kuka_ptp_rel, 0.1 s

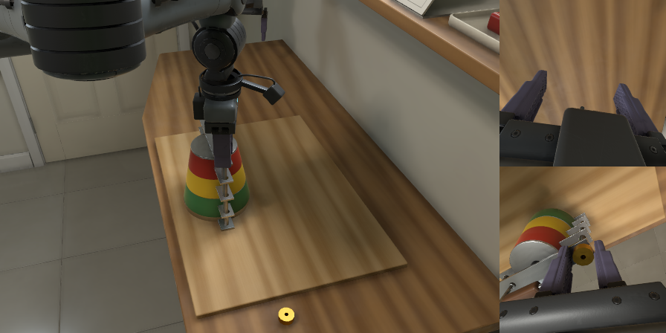R joints 119 71 -124 132 -80 3 -11, 344 -343 191, 0 0 -100, -35 -93 0, 32. L joints 38 6 6 72 1 -111 55, 616 336 119, 0 0 -100, 91 -42 0, 94. Torso joints 655. Base. Camera 172 -986 673, 26 75 -61, 95 -32 0

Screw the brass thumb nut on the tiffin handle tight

R: PTP_REL {A1 1.10, A2 -0.30, A3 -1.28, A4 0.10, A5 0.46, A6 0.12, A7 -12.15}
